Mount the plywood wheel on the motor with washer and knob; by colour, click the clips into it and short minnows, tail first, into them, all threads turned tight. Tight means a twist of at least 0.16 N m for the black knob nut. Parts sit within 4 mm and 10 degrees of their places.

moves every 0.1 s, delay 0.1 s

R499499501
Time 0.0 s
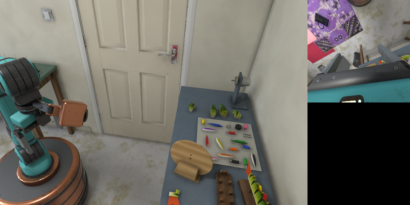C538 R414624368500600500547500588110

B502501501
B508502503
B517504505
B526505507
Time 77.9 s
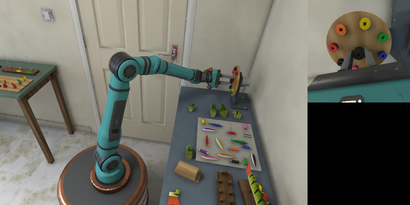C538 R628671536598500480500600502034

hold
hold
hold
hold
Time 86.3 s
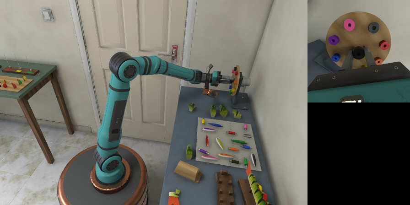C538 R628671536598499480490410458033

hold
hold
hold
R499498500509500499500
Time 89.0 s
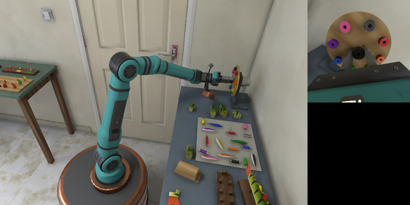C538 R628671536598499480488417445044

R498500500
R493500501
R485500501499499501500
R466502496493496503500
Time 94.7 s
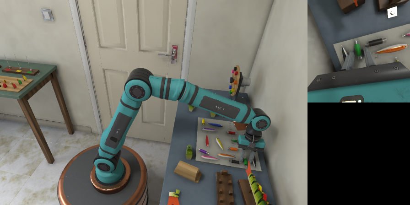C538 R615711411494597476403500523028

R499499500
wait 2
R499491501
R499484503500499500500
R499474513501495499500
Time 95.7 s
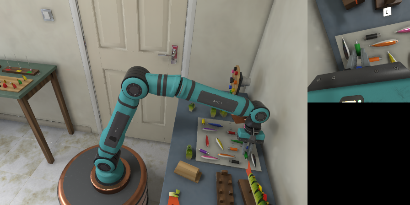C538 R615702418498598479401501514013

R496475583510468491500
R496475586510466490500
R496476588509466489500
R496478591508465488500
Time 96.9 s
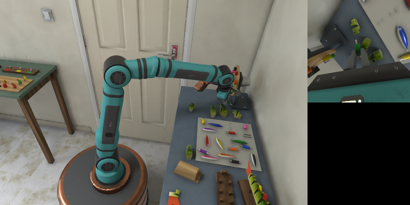C538 R611689504532592523450537422013

R503503569504477491500
R509502548503483493500
R513501529503490495500
R511499513502495497500
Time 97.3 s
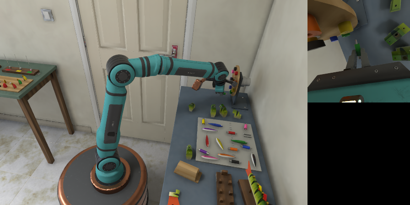C538 R612690528532587536477544413013

hold
R501498501
hold
hold
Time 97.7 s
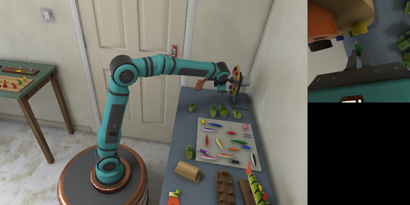C538 R615690532533586539482546413013

hold
hold
R498498498
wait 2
R499498499
hold
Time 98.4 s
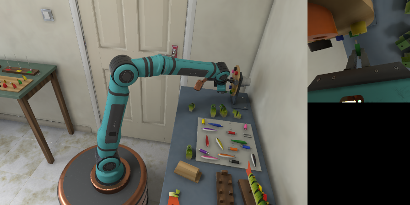C538 R615690532533586539482546413013

hold
R500498499
R502497499
R505497499501500499500
R506497499
R507498499
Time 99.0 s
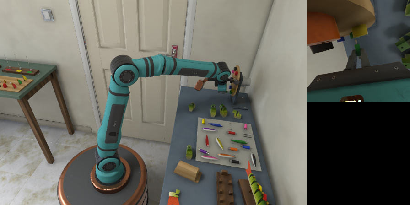C538 R616690532533586539482547413013

R506498498
R506498498
R507499498
R508500498
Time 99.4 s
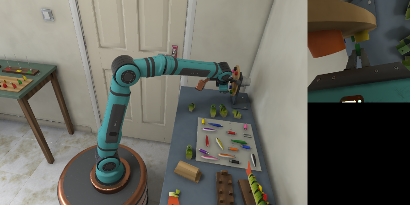C538 R618689531533585540482547414013

R506499498
R505499498
hold
R501500499
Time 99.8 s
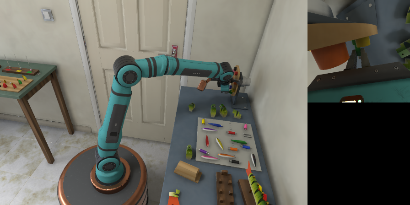C538 R620689531533585540483547413013

R498500500
R496500500
hold
hold
hold
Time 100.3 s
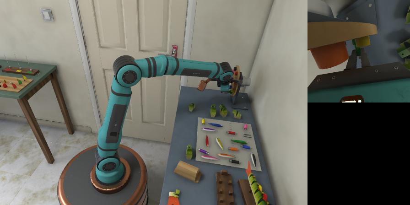C538 R620689531534585540483547414013

R498499499500500500511
R499498499
hold
R499497499
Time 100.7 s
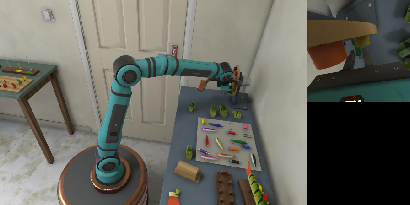C538 R620690531534585540482547414024

R494494498
R489491495
R484488486498500501500
R483489473496500502500
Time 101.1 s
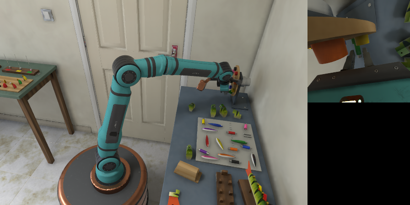C538 R618689531534585540482547414024

R488495455493500503500
R493503439491500505500
R498508425489500506500
R500511418487500508500
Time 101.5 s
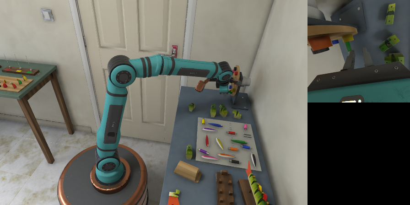C538 R614687518531589534481541411024

R501511415487500509500
R501512414487500510500
R501512413487501510500
R501512413487501510500
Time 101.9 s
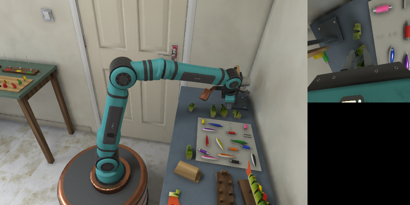C538 R615691492522595522479527406024

R501512413488502511500
R501512414488502512500
R501514421490502511500
R500518431491501510500
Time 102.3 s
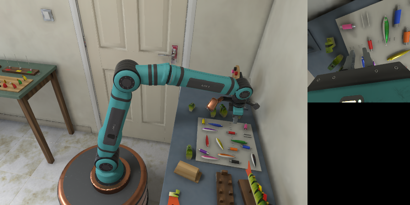C538 R616695463511599509475511404024

R500521449493501508500
R499523466
R500518482
hold
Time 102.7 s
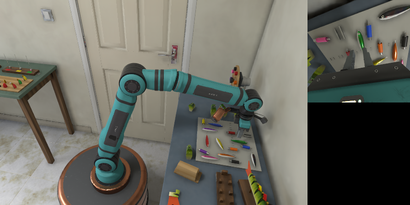C538 R616702445501600501473501404024

hold
hold
hold
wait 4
R497504501500500500510
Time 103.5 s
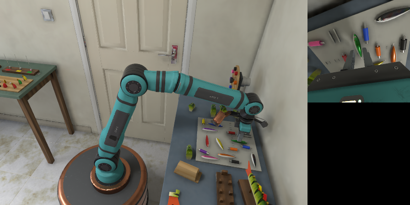C538 R616705443500600500473500404024

R496509502
R496514502
R497514501
R498512500
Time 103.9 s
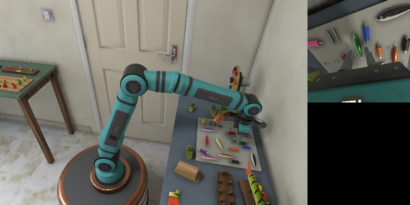C538 R615707443500600500473500404034

R499509500
hold
hold
hold
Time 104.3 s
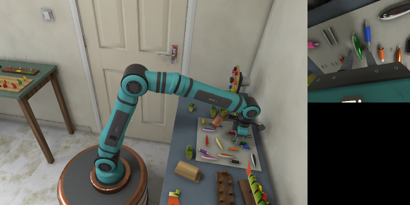C538 R615711443500600500473500404034

R499499499
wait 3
R499499500500500500466
hold
hold
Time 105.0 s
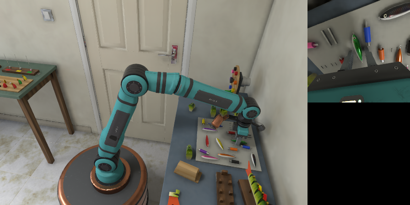C538 R615711443500600500473500404026

hold
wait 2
R499492500
R498485501500502500500
R495479502500508500500
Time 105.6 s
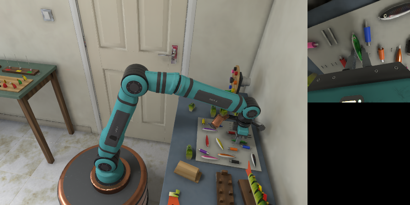C538 R615710443500600500473500404018

R490478503500517500500
R483485505500530500500
R477493507500541500500
R473500509500549500500
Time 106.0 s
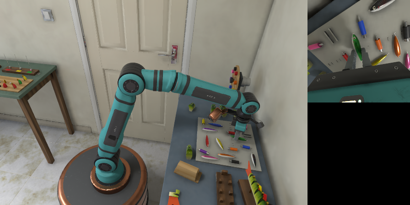C538 R612705444500600500452500412018

R472503510500551500500
R474504509500547500500
R478506508501539500500
R485509505501527500500
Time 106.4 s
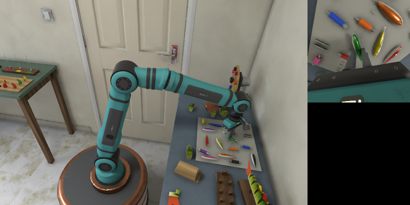C538 R603706448500600499413499451018

R491512502500515500500
R495512501500507500500
R497510500
hold
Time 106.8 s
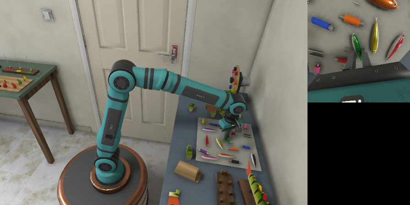C538 R600710449499600500405499468018

hold
hold
hold
R499499500500500500515
hold
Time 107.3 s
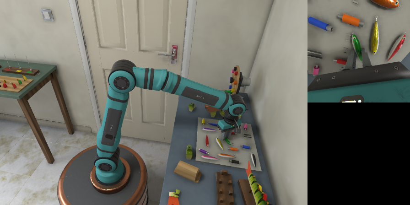C538 R600711449500600500405499468018

R499498500
R500497499
R503489497499496499500
R508481494499490497500
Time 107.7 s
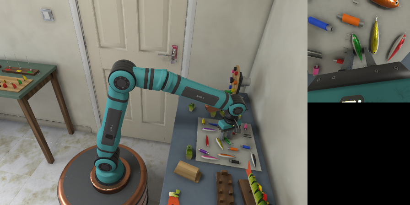C538 R600711449499600500405499468033

R517476488497479493500
R526477481495469489500
R535480474491458486500
R541482471488452485500
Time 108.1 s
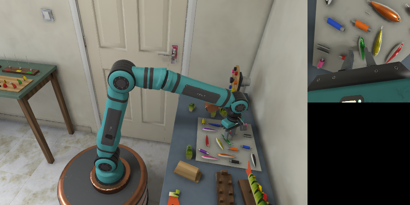C538 R605705445506600498413504450033

R541486471486452486500
R537492473485457488500
R528503480488468491500
R518511487491479494500
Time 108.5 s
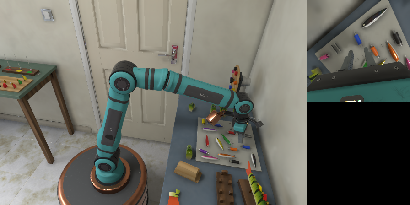C538 R618700436524597492451505413033

R509512493
hold
hold
hold
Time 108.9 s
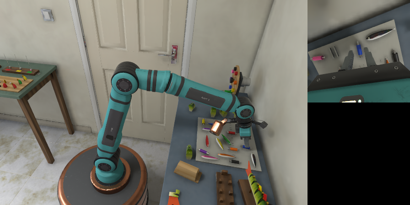C538 R623704433531595490469500405033

R499499500500500500500
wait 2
R499506500500500500497
R499513500
R499517499
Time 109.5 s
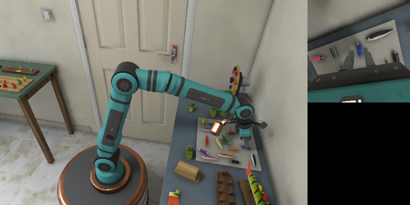C538 R623705433531595490469500405030

R499516499
R499510499
R499505500
hold
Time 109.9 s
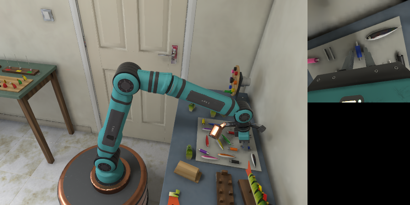C538 R623710433531595490469500405030

hold
hold
R499499500500501500471
hold
hold
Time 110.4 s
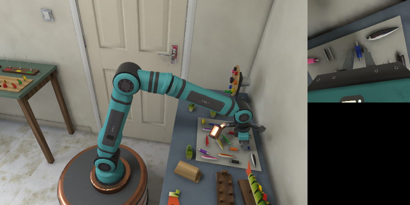C538 R623711433531595490469500405023

hold
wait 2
R499492500
R499484502
R497475512499499501500
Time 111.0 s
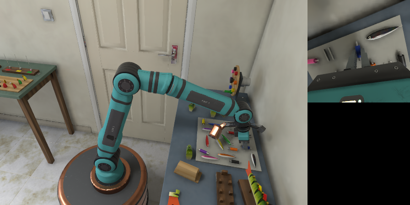C538 R623710433531595489468500405013

R495470524497498503500
R492471544495496505500
R489474560493494507500
R487476573491493507500
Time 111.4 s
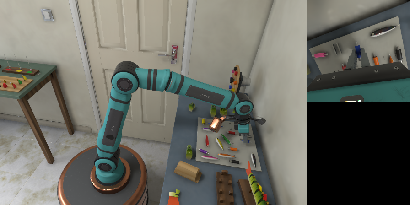C538 R622702439528595488470496405013

R486476580490493507500
R485476583489493506500
R485476583488493506500
R485477583487493505500
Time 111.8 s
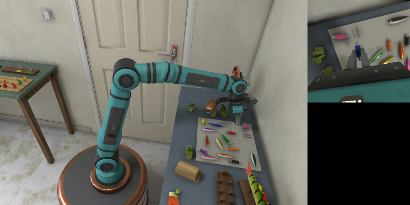C538 R618694464522595479478484404013

R485476583487494504500
R485476583487495502500
R486477584486496501500
R488480584486497500500
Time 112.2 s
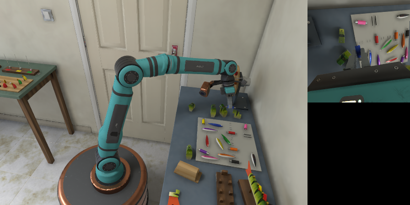C538 R613687492519592466486468406013

R490485586485498500500
R497496586484499499500
R504507584482501499500
R513517573483502499500
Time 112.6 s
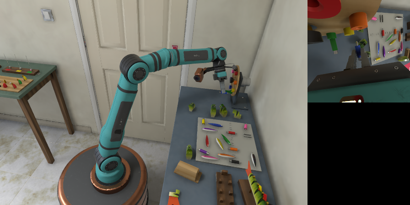C538 R610682520520585451488452413013

R518521560485503499500
R521517540490502498500
R520511522494502498500
R515504509497501499500
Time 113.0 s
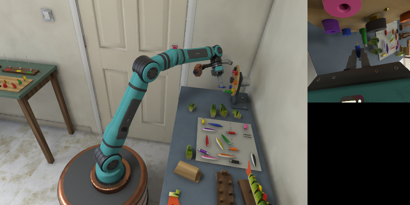C538 R616688542519575436486438423013

R508501502
hold
hold
hold
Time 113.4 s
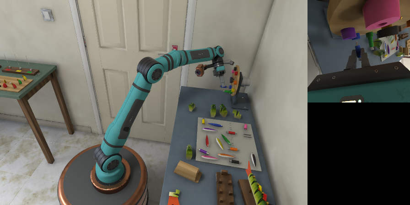C538 R619690545519573434485436425013

hold
hold
R499498498
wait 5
R501497499
R503497499500500499500
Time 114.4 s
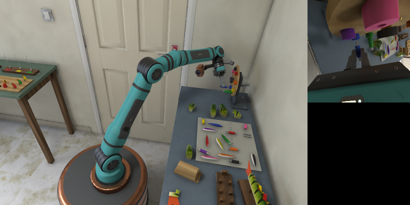C538 R620690544519573434485436425013

R505497499
R506498498
R506498498
R506499498
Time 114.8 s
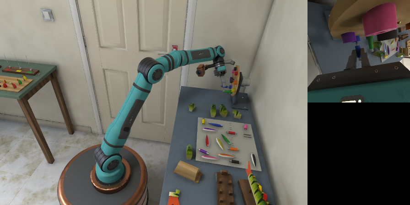C538 R621689544520573434484436425013

R507499498
R506499498
R505499498
hold
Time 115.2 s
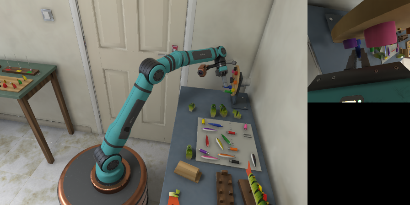C538 R624689544520573434484436425013

R501499499
R498499499
R496499500
hold
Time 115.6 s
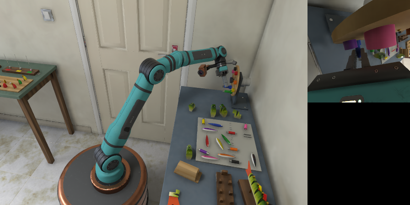C538 R624689544520572434484436425013

hold
R497499500501500500500
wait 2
R498499499500500500511
R499499499
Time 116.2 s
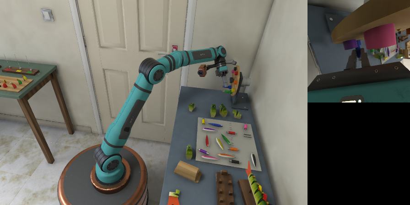C538 R623689543520572434485436425013

hold
R498498500
R491497502
R481495505501501499500
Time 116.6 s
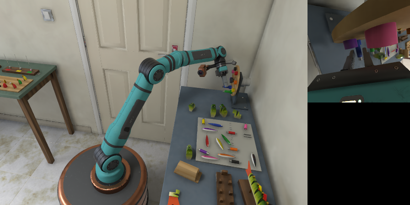C538 R623689544520572434485436425024

R462492511505503497500
R445490514510507493500
R437489505517515489500
R440490490523524485500
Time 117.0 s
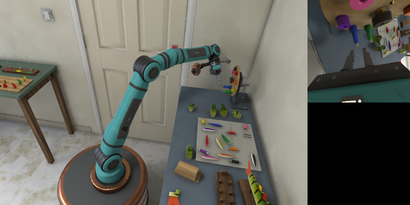C538 R611687547521575438478441422024

R455493465527535484500
R469496445529543484500
R480498433529549484500
R484499428528552485500
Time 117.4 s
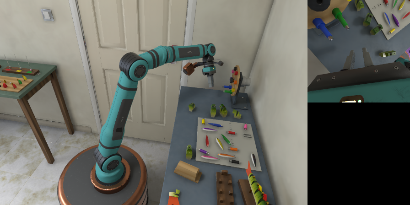C538 R597686536515588455439472426024

R483501426526553487500
R480504424524553489500
R473512422519549493500
R468520422514543497500
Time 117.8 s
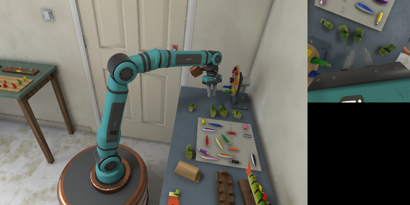C538 R591687512508597476404500471024

R464528428509535500500
R465533437506527502500
R472535454503518502500
R480534470501511502500
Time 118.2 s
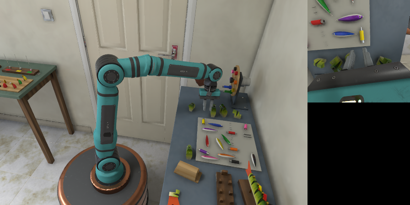C538 R581697489500599486401502510024

R489524484
R495512493500502501500
R498503497
hold
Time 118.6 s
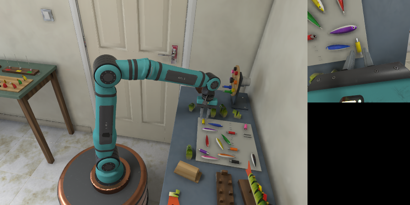C538 R577704483498599486401500517024

hold
hold
R499506500500500500505
R499513500
R499517500
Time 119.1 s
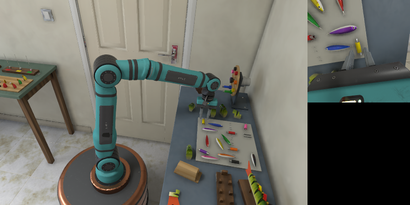C538 R577705483497599486401500517029

R499516500
R499510499
R499505499
hold
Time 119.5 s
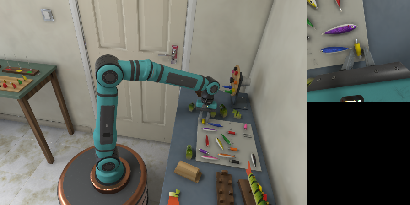C538 R577711483497599486401500517029

hold
hold
R499499500500500500471
hold
hold
